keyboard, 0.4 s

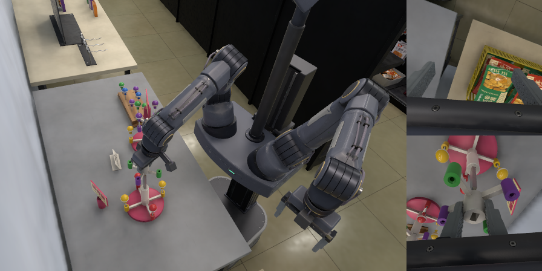R -92 811 605, -20 97 16, -62 0 -79, 29. L 334 674 343, 0 100 0, 68 0 -73, 110. Base. Camera 1068, 10 72 69, 99 -13 0

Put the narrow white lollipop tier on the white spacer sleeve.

R> a1 f12 w1 x5
